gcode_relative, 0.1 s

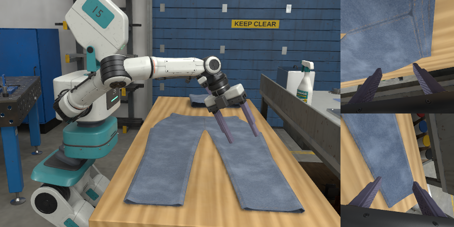R 667 -286 177, 47 -3 -88, 80 -41 44, 83. L 622 448 131, 59 -9 -80, 13 99 -2, 83. Base. Camera 521 -1308 517, -9 96 -26, 99 10 1

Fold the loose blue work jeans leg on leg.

T1 G91 G1 X9.5 Y-7.2 Z-5.7 A1.5 B-1.0 C-3.0 S80.0
T2 G91 G1 X9.2 Y1.6 Z-2.2 A0.1 B-0.1 C2.2 S80.0
